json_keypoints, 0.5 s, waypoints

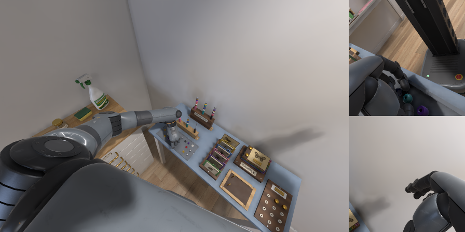R 421 -436 1374, 0 0 -100, 100 0 0, 96, tips 17 -13 122, 29 106 123, 6 107 125, -18 107 121. L 447 173 804, 1 0 -100, 74 67 0, 11, tips 17 -27 108, 26 -65 109, 6 -44 75, -13 -40 66. Base. Head 22 53. Camera 119 28 1572, 56 23 -80, 37 -93 0
{"right": {"points": [421.6, -435.6, 1494.5, 363.5, -435.6, 1374.5, 479.5, -435.4, 1374.4], "thumb": [16.8, -12.7, 121.9], "index": [29.1, 106.0, 123.5], "middle": [5.6, 107.0, 124.6], "ring": [-18.0, 106.8, 121.1]}, "left": {"points": [446.1, 173.9, 923.8, 458.5, 183.7, 803.9, 435.8, 163.1, 803.8], "thumb": [16.9, -27.4, 107.9], "index": [25.6, -65.3, 109.0], "middle": [5.6, -43.7, 74.7], "ring": [-13.1, -40.4, 66.4]}, "base": [0.0, 0.0, 0.000], "head": [0.382, 0.922]}

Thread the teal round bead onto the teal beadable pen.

{"right": {"points": [421.6, -435.8, 1494.4, 363.5, -435.7, 1374.5, 479.5, -435.6, 1374.4]}, "left": {"points": [445.6, 174.6, 921.1, 456.0, 182.7, 801.1, 437.5, 165.9, 801.0], "thumb": [16.9, -31.6, 107.5], "index": [24.7, -60.4, 108.7], "middle": [5.6, -43.7, 74.8], "ring": [-13.2, -40.4, 66.6]}}
